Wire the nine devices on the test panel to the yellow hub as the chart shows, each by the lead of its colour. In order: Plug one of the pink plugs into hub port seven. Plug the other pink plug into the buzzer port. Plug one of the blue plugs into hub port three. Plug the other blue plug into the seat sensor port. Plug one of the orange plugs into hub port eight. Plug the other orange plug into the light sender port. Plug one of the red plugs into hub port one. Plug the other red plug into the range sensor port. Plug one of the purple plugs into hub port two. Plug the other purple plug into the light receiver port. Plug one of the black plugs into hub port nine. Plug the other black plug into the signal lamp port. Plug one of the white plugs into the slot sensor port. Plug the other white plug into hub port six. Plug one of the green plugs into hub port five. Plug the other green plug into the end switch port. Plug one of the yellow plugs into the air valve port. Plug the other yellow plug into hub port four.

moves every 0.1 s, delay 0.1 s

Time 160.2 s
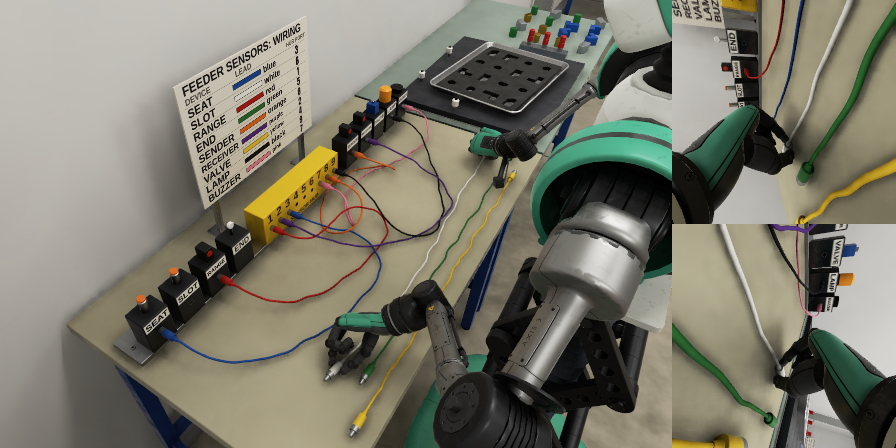C543 R607708542536570562414500551006t514532625i515562626m507544574r490540566l478539559e674615516 L501706373455570446577500436003t515466623i516439625m507457573r491460565l479461559e542630309

Rt502515495i502484495m500500497r500500497l501500497 Lm500500497r500500497l501499497
Rt502512497i502487496m500500497 Li503517494m500500497r500500497
R501500499t502516494i503482493m500500497r500500497l501500497 L501500499m500500497l500500498
R501498499t502517494i503481493m500500497r500500497 L501497499m500500497r499500497l500500498
R501493499m500500497l500500498 L500493499
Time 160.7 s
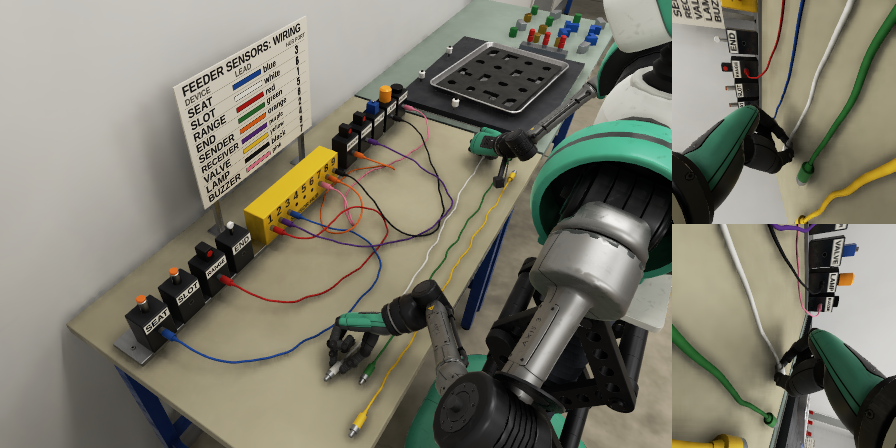C543 R608707542536570561414500551001t515536624i516560625m507544570r490540562l479539556e674615516 L501706372455571445577500436001t515465624i516440625m507456568r491460561l479460555e542630308

R500488500t501511497i502487496m500500497r500501497l500500498 L500488500t501491497i502512496m500500497r500499497l500499498
R500484500t501507498i501492497m500500497l500501498 L500484500t501495499i501507498m500500497l500499498
R500482499m500500497r500501497l500501498 L500481500m500500497r500499498
R500483500m500500497l500501498 L499483500t501494498m500499498r499499499l500499499
R500487500i501492498m500500497r500501498 L500487500i501506498l500499499
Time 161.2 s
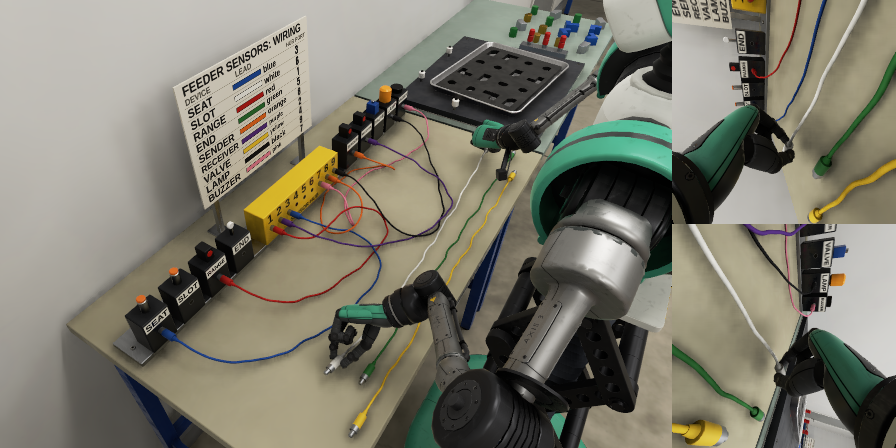C543 R608700541536570561414500551002t515535624i516560625m507544565r490541558l478540553e676611516 L502699372455571446577500436003t515466624i516441625m507456564r490459557l478459552e541626307

R500493500 L500493500
Lr500498499
Rm500501500r500501499l500501499
hold
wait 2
R495499499500497499500 L497499501501502499500
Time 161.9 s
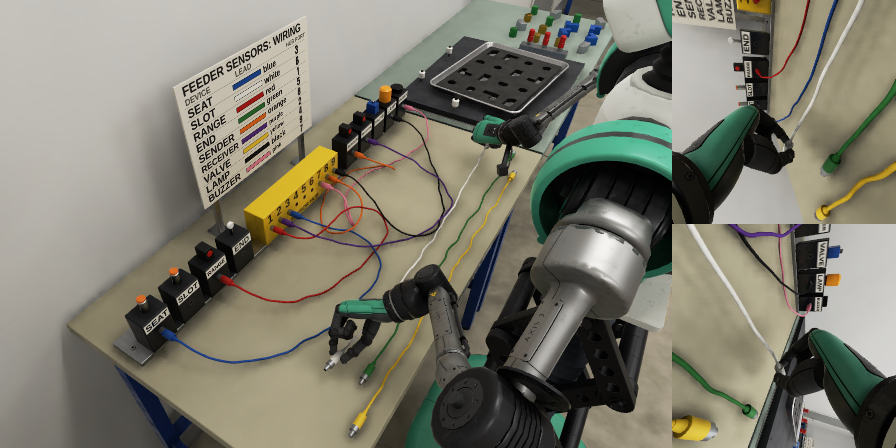C543 R607698542536570561414500551003t515535624i516560626m507545563r490542556l478542551e676609517 L501696372455571445577500436003t515466624i516440625m507455563r490457556l478458551e541625306

R487498497500494499500 L492498502501505499500
R477497494500489498500 L486497505501509498500
R469496491500484497500 L481497507502513496500
R465495489501482497500 L478495508503515494500t501493498i501508498
R463496488501481497500t501510497i502489497r499501500 L477495508503516494500t501491497i501510497
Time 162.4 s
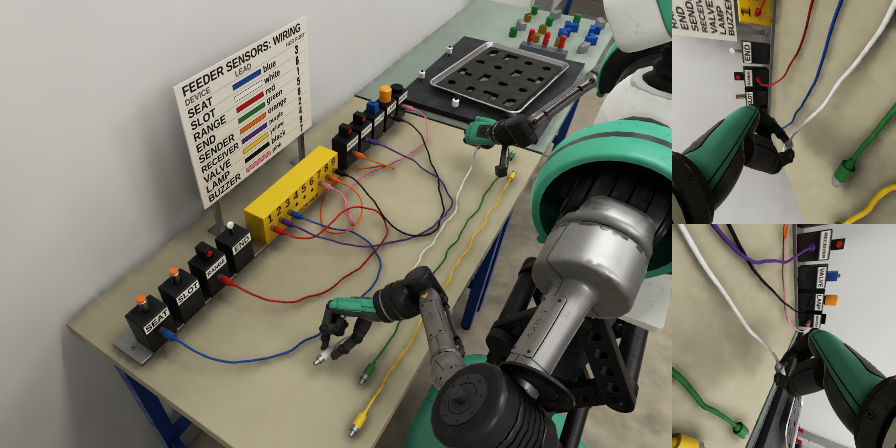C543 R599697539529569566407503537003t515535624i516560626m507545563r490542556l478542551e675611517 L496695375451573452569498427003t515466624i516440625m507455563r490457556l478458551e539619305

R461496487500481497500t501512496i502487496 L477495508503516493500t501489497i502511496
R459495486500481497500t501514496i502486495 L476495508503516493500t501487496i502513495
R458495484500482497500t502516495i503484494e483510504 L475494509503516492500t501486495i502514494
R456495481500482498500t502517494i503483493 L475494509503516492500t501484494i502516494
R454494478500482498500t502518493i503482493 L473493509502516493500t502484494
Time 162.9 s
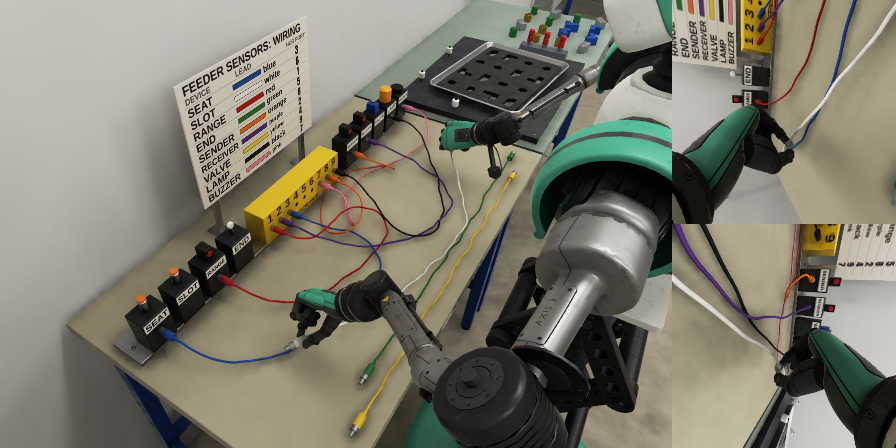C543 R577695532509567573400508505002t514535624i516559625m507545563r489543556l478542551e668617518 L484693380450581470545494411002t515466624i516441625m507455563r490457556l478458551e538609303

R454495476500482497500 L472494508501516495500
R454494474501483497500 L472494508500516496500i503516494
R455494472500484498500 L472493508499517498500
R456495471500484498500 L473493508498517500500
R457495470500484498500 L474494507498517502500
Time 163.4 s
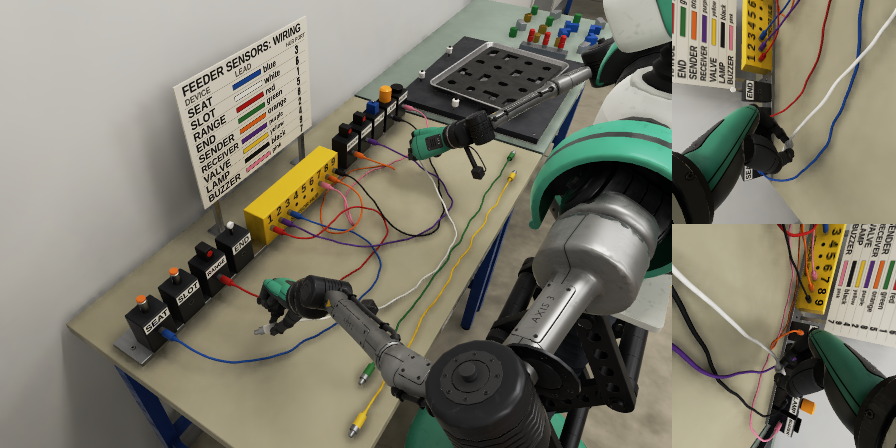C543 R552692519489567574404513474002t514535624i516559625m507545563r489543556l478542551e655625519 L469690385451586485517492402002t515465623i516441625m507455563r490457556l478458551e536610305

R457495469500484498500e465508498 L477495505498517503500
R458495468500485498500e463505497 L478495504499517505500
R459495467500486498500 L480495503499516506500
R460495466500486498500 L480496502499516507500
R460495465500486498500 L481495501500516507500
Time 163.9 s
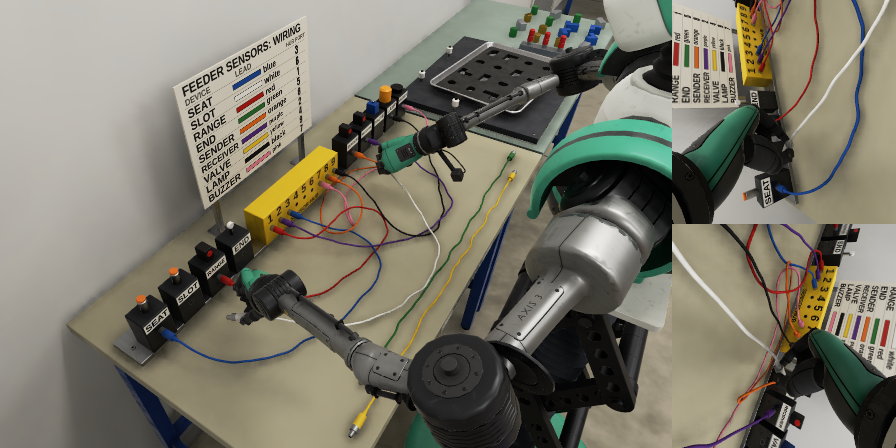C543 R529689502472567569416517449002t514535624i516559625m507545563r489543556l478542551e637630517 L456687388443582498488489401002t515465623i516441625m507455563r490457556l478458551e532614310

R460495464500486498500 L482495501501516507500t502487496i502515495m500500499
R461495464500486498500 L482496500501516507500t501493498i501509497
R462495465500486498500 L481497501501516507500t501495499i501507498
R463497474500485497500e464490489 L480498504501516506500i501506498
R466499485500484497500e468485492 L481500506500515505500
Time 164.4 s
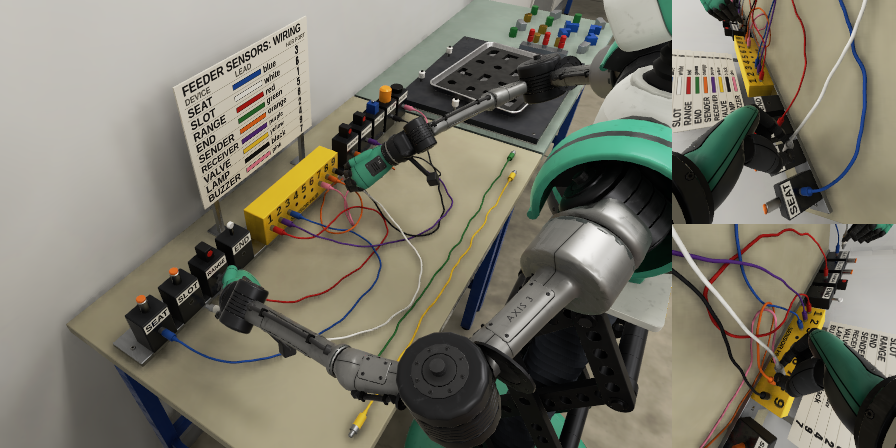C543 R508687483458568561432521430002t514535624i516559625m507545563r489543556l478542551e616631511 L446685389435574516462487408003t515466624i516441625m507455562r490457556l478458551e530620315

R475499498500487498500 L485501507500511504500e490510519
R485499505499491499500 L490500506500507503500t501492498i501507498
R495499505499495500500 L495499503
Rt502513496i502488496m499500499 L500499501500501501500
R501500500t502508498i501493498
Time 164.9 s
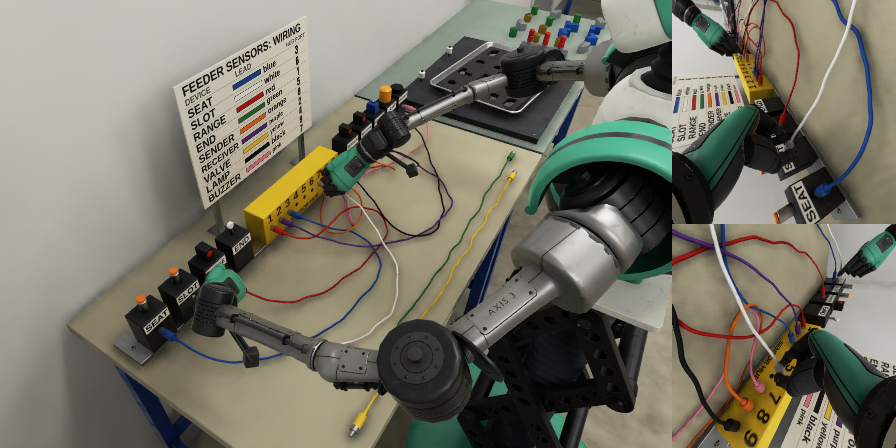C543 R496687480449569552448523418002t514535624i516559625m507545563r489543556l478542551e606625509 L439685392435570528447485416003t515466624i516440625m507455562r490457556l478458551e526625323

hold
hold
L499501500500500499500
R499503501500501500500 L499504502498500497500
R497507502500502499500 L499507504497500496500
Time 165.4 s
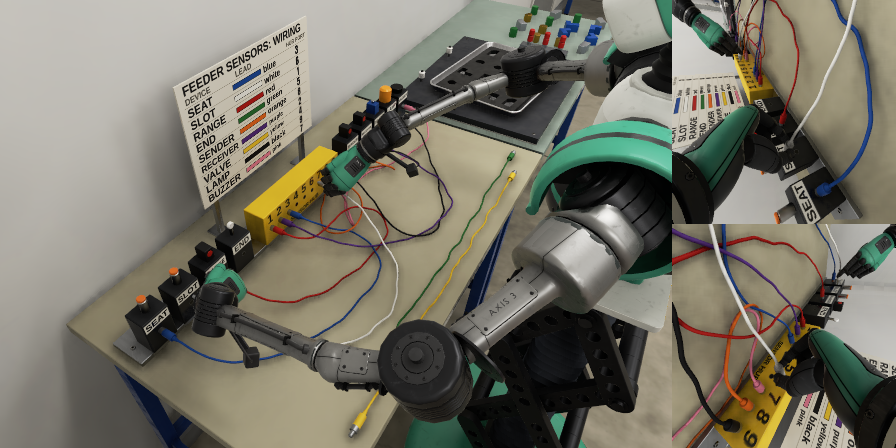C543 R496687480449569552448523418003t515534624i516559626m506545562r489543556l478542551e606625509 L439685392435570528447485416003t515465624i516440625m507455562r490457556l478458551e526625323

R496513503 L498512505
R496516504 L496515504499500499500
R497515503 L497516503
R497511502 L498511503
R497506502 L498506503
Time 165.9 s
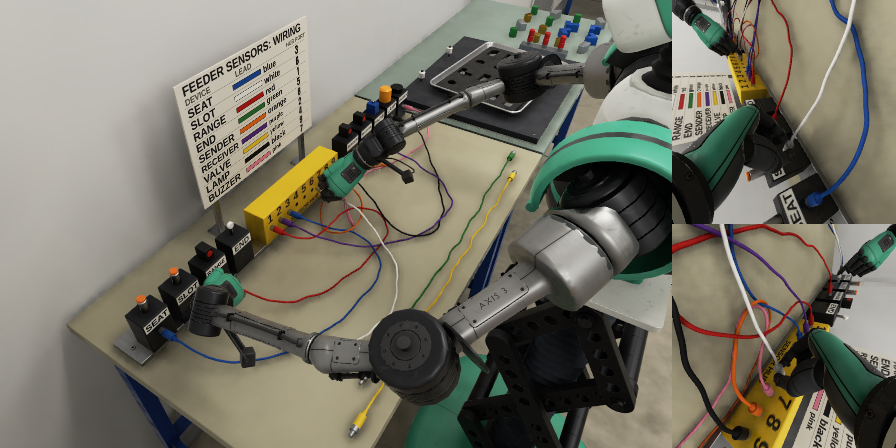C543 R494693482451569552447524419003t515534624i516559626m506545562r489543556l478542551e604628506 L437692394438574526447485417003t515465624i516440625m507455562r490457556l478458551e524628329

R497502503 L497502502
R496500502 L496500502
R496500502 L496500503
R496500502 L496500503
R496499503 L496500502
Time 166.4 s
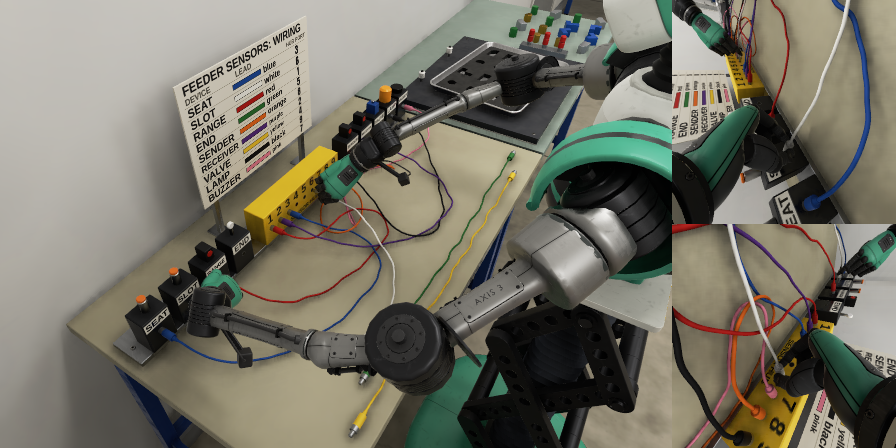C543 R492695483451569553447524419003t515534624i516559626m506545562r489543556l478542551e603628505 L435693395438574527447485417003t515465624i516440625m507455562r490457556l478458551e523629333

L498499502
Rt500511497i502490497m500500501
Rt499513496i502488496 Lt500493498i501508498
Rt499514495i502486495
Rt500517494i503484494
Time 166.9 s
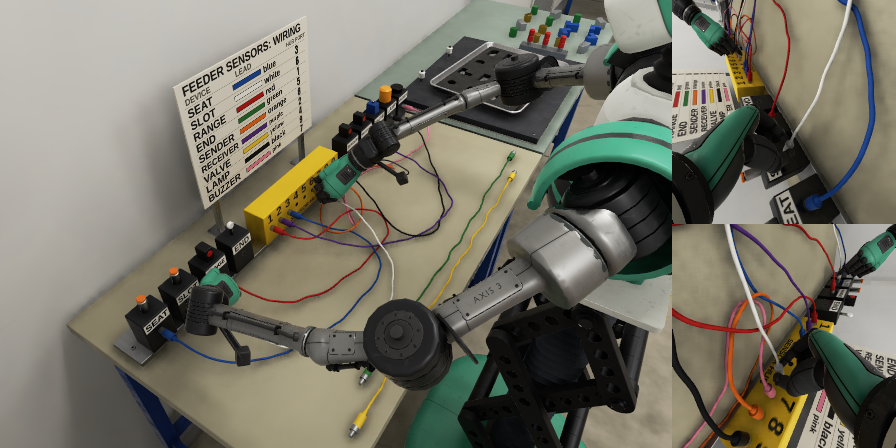C543 R491695483451569552447524419002t516535624i516559626m506545563r489543556l478542551e602628504 L435693396438573526447485417003t516465624i516440625m507455562r490457556l478458551e522629334

R501500501t500518493i503482493 Lt500491497i501510496
R503501499 Lt500489497i501512496
R504501498t500515495i501485494m500500499 Lt500491497i501510497
R504500498t502509497i501490496 Lt500489496i502511496
Rt502507498i501492497 Lt500487496i502513496
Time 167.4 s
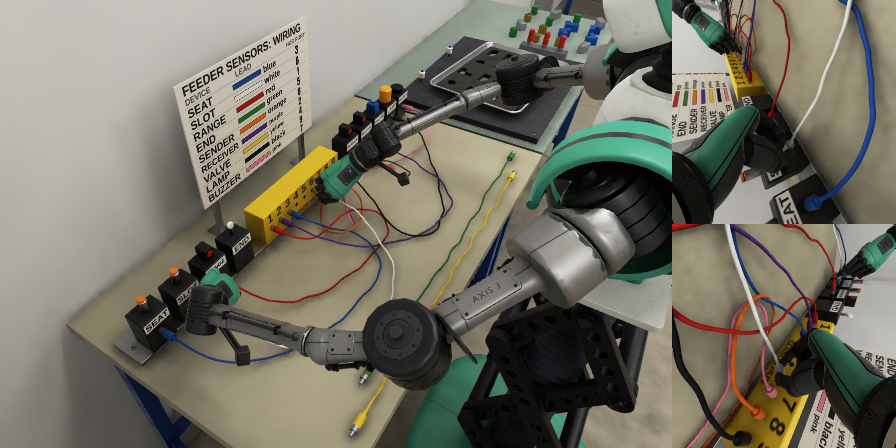C543 R492695483451569552447524419002t513535624i516559625m506545563r489543556l478542551e603628505 L435693396438574526447485417002t516465624i516441625m507455562r490457556l478458551e522629334

R501500499 Lt500486495i502515494
Rt502508498 Lt500491497i502509497
Rm500500501 Lt500490497i502511496
Lt500490497i502510497
R500500500501499502500 Lt500488496i502512496
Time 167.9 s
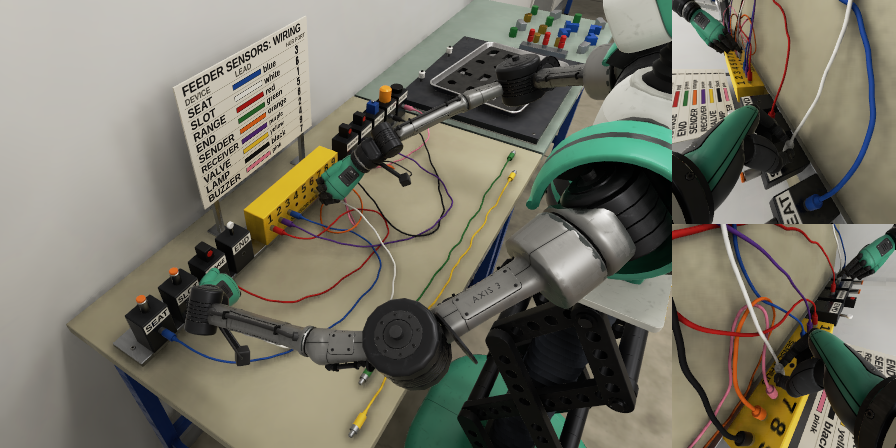C543 R493695482451569552447524419003t514534624i516560625m506545562r489543556l478542551e603628505 L435693396438573526447485417002t516465624i516441625m507455562r490457556l478458551e522629334

R499500500503499505500 Lt500486496i502514495
R498501501502499504500 Lt500488497i501512496
R498500502 Lt500493498i501507498
R496500503 Lt500491497i502509497
R496500503 Lt500490496i502512496
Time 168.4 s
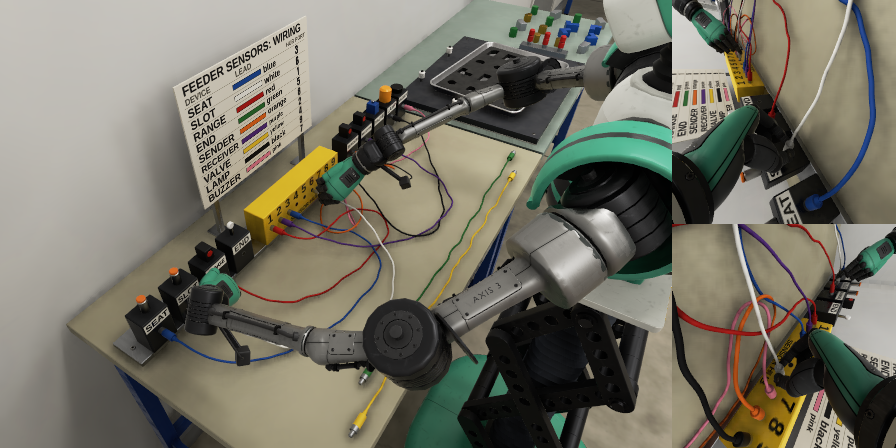C543 R492695483447566553447523418003t514534624i516560625m506545563r489543556l478542551e604629505 L435693396437573526447485417002t515465624i516441625m507455562r490457556l478458551e522629334

R497500502 L499500500t500493498i501508497
hold
Rt501511497i502491498
Rt501513496i502489497 Li501507498
Rt501517494i502484494 L499500501t500491497i501509497m500500501
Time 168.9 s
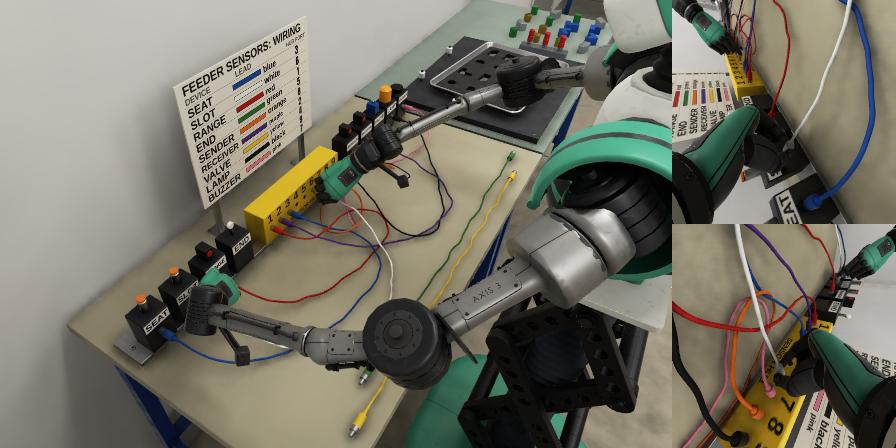C543 R491695483447566553447523418003t515535624i516560625m506545563r489543556l478542551e603629504 L434693396437573526447485417003t515466624i516441625m507455562r490457556l478458551e522629334

R497500502t502524490i504475489l501500501 L498500502t501487496i502512496
R496500503t503529487i505471486 L497500504t501484494i503516494
R495499504i506471486 L495500505t501481493i503519492
R494500505t503529487 L494500505t501479492i503522491
R494500506 L494500505t501477490i504525489
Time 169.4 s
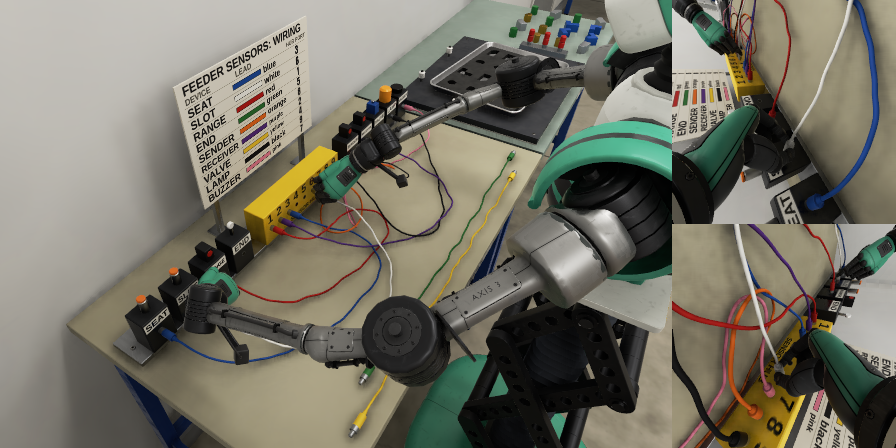C543 R490695484447566553447523418001t515536624i516559625m506545563r489543556l478542551e603629504 L434693396438574526447485417001t516464624i516441625m507455563r490457556l478458551e522630336

R493500507 L494500506t501474488i505527487
R493500507 L493501506t501472487i505528486
R492501507 L492501506i505528486
R491501508 L492501506t500473488
R491501508 L492501506
